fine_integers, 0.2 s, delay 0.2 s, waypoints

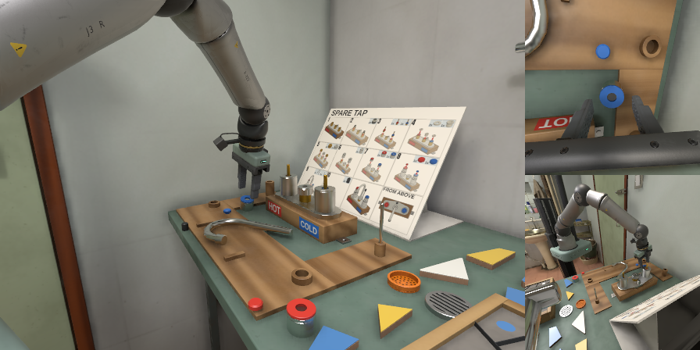R 695 137 64, 12 24 -96, 32 91 27, 52. Base. Camera 76 -345 285, 80 56 -23, 56 -82 -4
69470,13749,6373,5226,29894,3955,5204,0,0,0

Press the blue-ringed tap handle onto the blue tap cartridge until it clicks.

69879,14630,2661,5410,29873,3800,5204,-32,-45,-1
